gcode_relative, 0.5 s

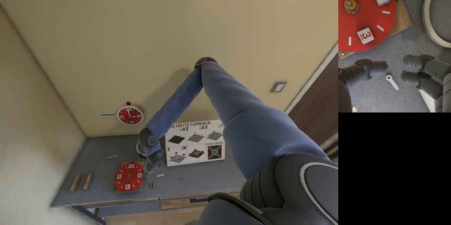R 519 -133 77, 30 5 -95, 58 -80 14, 21, tips 0 -22 158, 15 21 160, -15 21 160. Base. Camera 131 -47 838, 67 -38 -63, -49 -87 0

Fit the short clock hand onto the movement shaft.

G91 G1 X-41.5 Y-47.4 Z-14.7 A-2.8 B14.4 C28.8 S21.8
